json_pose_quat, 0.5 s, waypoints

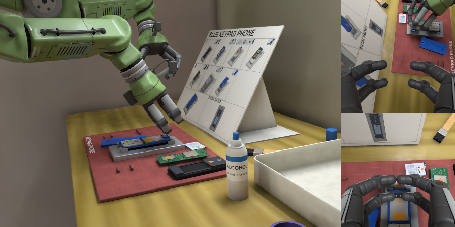R 564 -13 53, 48 -4 -88, -7 -100 0, 0, tips 18 -10 128, 18 5 127, -18 13 131, -18 -14 130. L 616 189 148, -1 -53 -85, -100 1 0, 38, tips 18 27 130, 18 -27 131, -18 -27 130, -18 27 130. Camera 275 -785 275, 34 91 -22, 93 -36 -8
{"right": {"position": [0.564, -0.013, 0.053], "rotation": [0.010, 0.969, -0.035, 0.246], "gripper": 0.000, "thumb": [0.018, -0.010, 0.128], "index": [0.018, 0.005, 0.127], "middle": [-0.018, 0.013, 0.131], "ring": [-0.018, -0.014, 0.130]}, "left": {"position": [0.616, 0.189, 0.148], "rotation": [0.196, 0.678, -0.682, 0.193], "gripper": 0.038, "thumb": [0.018, 0.027, 0.130], "index": [0.018, -0.027, 0.131], "middle": [-0.018, -0.027, 0.130], "ring": [-0.018, 0.027, 0.130]}}

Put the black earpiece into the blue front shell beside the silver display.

{"right": {"position": [0.565, -0.014, 0.038], "rotation": [0.007, 0.968, -0.041, 0.246], "gripper": 0.006, "thumb": [0.018, -0.014, 0.129], "index": [0.018, 0.011, 0.129], "middle": [-0.018, 0.011, 0.128], "ring": [-0.018, -0.012, 0.128]}, "left": {"index": [0.018, -0.027, 0.130], "middle": [-0.018, -0.027, 0.131], "ring": [-0.018, 0.027, 0.131]}}
